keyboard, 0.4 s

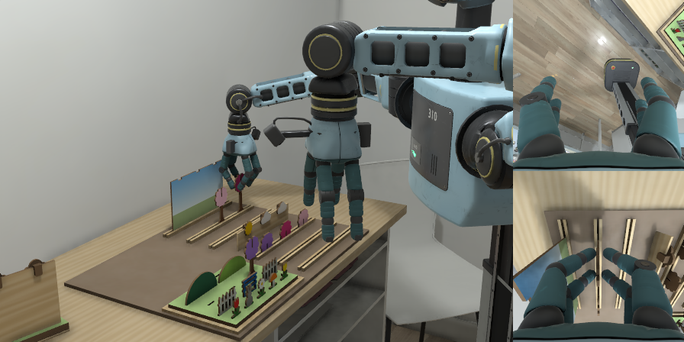R -46 579 1760, 0 100 0, 86 0 -52, 9, tips 18 -11 131, 19 14 131, -19 12 131, -19 -12 131. L 99 341 902, 0 100 0, -12 0 99, 112, tips 19 66 131, 19 -66 131, -19 -66 131, -19 66 131. Base. Camera 676, 0 30 95, 100 1 0

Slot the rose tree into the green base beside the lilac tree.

R> f2 x8 index 0 -5 0 middle 0 -1 0 ring 0 6 0
